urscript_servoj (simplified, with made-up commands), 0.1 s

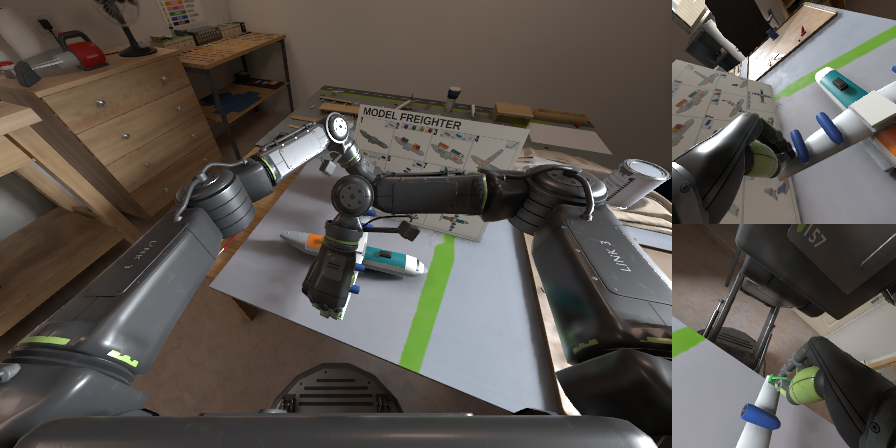R joints 86 22 -93 109 125 -76 -80, 254 1 98, -6 4 -100, -94 32 8, 0, tips 15 41 123, 16 53 125, 7 45 63, -10 43 56, -22 42 51. L joints 82 -3 -78 39 110 -75 -68, 549 -89 92, 1 -1 -100, 24 97 -1, 0, tips 14 -48 122, 23 -45 123, 5 -47 123, -10 -43 57, -22 -41 52. Torso joints 275. Base. Head 0 49. Camera 95 0 533, 65 0 -76, 0 -100 0
right: servoj([1.4968, 0.3795, -1.6234, 1.9075, 2.1857, -1.3256, -1.3959])
right: rq_move(255)
right: set_thumb([0.015, 0.041, 0.123])
right: set_index([0.016, 0.053, 0.125])
right: set_middle([0.007, 0.045, 0.063])
right: set_ring([-0.010, 0.043, 0.056])
right: set_little([-0.022, 0.042, 0.051])
left: servoj([1.4268, -0.0449, -1.3609, 0.6728, 1.9119, -1.3094, -1.1901])
left: rq_move(255)
left: set_thumb([0.014, -0.048, 0.122])
left: set_index([0.023, -0.045, 0.123])
left: set_middle([0.005, -0.047, 0.123])
left: set_ring([-0.010, -0.043, 0.057])
left: set_little([-0.022, -0.041, 0.052])
set_torso([0.275])
set_base([0.000, 0.000, 0.0000])
set_head([-0.0011, 0.8598])

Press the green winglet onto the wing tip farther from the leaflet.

right: servoj([1.4927, 0.3763, -1.6240, 1.9067, 2.1837, -1.3297, -1.3920])
right: rq_move(254)
right: set_thumb([0.020, 0.073, 0.108])
right: set_index([0.023, 0.022, 0.106])
right: set_middle([0.007, 0.045, 0.062])
right: set_little([-0.021, 0.041, 0.051])
left: servoj([1.4216, -0.0406, -1.3606, 0.6732, 1.9028, -1.3122, -1.1942])
left: set_thumb([0.020, -0.074, 0.107])
left: set_index([0.019, -0.035, 0.118])
left: set_middle([0.005, -0.034, 0.116])
left: set_ring([-0.010, -0.043, 0.056])
left: set_little([-0.022, -0.042, 0.051])
set_base([0.000, 0.000, 0.0004])
